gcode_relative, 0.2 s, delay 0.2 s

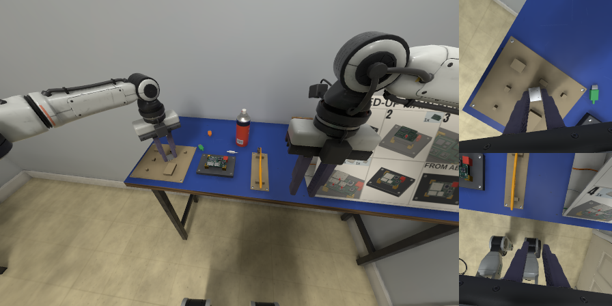R 360 -158 932, -8 1 -100, -9 -100 0, 30. L 564 244 816, 0 0 -100, 60 -80 0, 25. Base. Head 2 45. Camera 151 3 1252, 71 3 -71, 4 -100 0

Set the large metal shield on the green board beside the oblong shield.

T2 G91 G1 X0.0 Y-0.1 Z14.9 A0.0 B0.0 C0.0 S20.7
